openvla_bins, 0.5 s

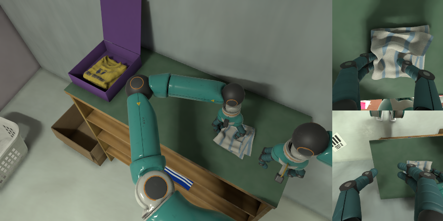R 331 171 774, 7 46 88, -84 -45 30, 44, tips 0 -31 146, 12 30 147, -12 30 147. L 239 86 994, 13 58 80, 83 37 -41, 42, tips 0 29 146, 12 -29 147, -12 -32 146. Base. Camera 1758, -6 -55 -83

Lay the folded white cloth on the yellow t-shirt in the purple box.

128 128 128 128 128 128 90 128 128 128 128 128 128 128 128 128 128 128 129 136 116 135 84 128 128 128 128 128 128 128 132 128 128 128 128
